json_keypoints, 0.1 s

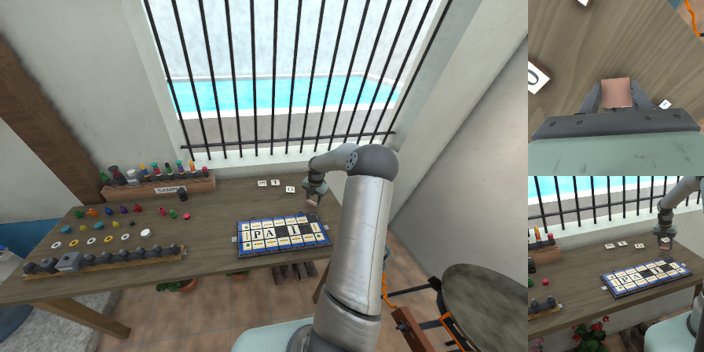R 593 -199 50, 0 -11 -99, -76 -65 7, 49. Camera 18 138 704, 77 -11 -63, -14 -99 0
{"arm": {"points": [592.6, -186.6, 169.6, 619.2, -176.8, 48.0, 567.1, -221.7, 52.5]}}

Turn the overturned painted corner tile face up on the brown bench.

{"arm": {"points": [611.2, -212.9, 166.4, 621.0, -185.9, 46.3, 572.7, -217.9, 49.1]}}
